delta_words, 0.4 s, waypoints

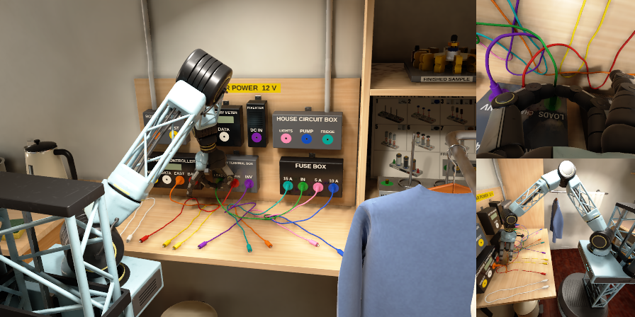R -118 737 1657, 10 97 22, -98 7 17, 0, tips 0 -13 159, 30 105 171, 0 8 161, -30 106 171. Base. Camera 836, -2 35 94, 100 5 0

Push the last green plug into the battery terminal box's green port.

R left 1 up 1 away 3 tipaway 0t500496499i500516490m500504498r500515490 B500500500
